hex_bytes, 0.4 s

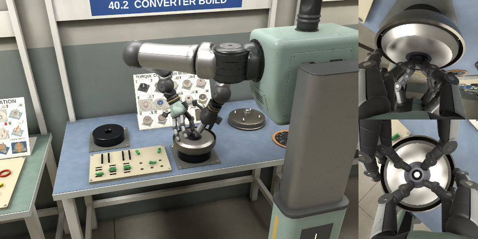R 74 716 1231, -37 90 23, 49 -2 87, 16, tips 0 -17 144, 23 78 145, 0 17 146, -23 78 145. L 35 716 1253, 46 83 -31, 50 5 86, 20, tips 0 18 144, 23 -79 144, 0 -20 147, -23 -78 145. Base. Camera 827, -1 47 88, 100 2 0

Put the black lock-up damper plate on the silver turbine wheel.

7C38065B5800800800AE080074B8128008BA7978008968068008C778A7E07ED5B2800800800ACF8008B881280072D78280076A801800729793800800800
